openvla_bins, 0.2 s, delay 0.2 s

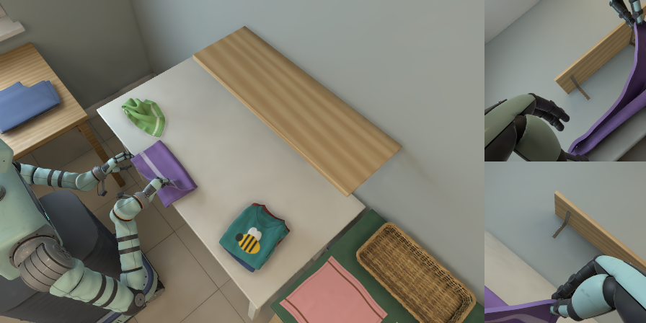R -294 82 1293, 37 -7 93, 60 -75 -29, 0, tips 12 31 106, 18 41 105, 3 41 106. L -487 1 1457, 78 -16 61, -34 70 62, 48, tips 13 -11 105, 18 -75 106, 3 -70 105. Base. Camera 1276, 0 -51 -86

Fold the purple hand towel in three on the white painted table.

126 139 135 134 134 124 0 128 128 128 128 128 128 128 128 128 126 129 128 134 132 124 158 128 129 128 128 132 127 128 128 128 128 128 128
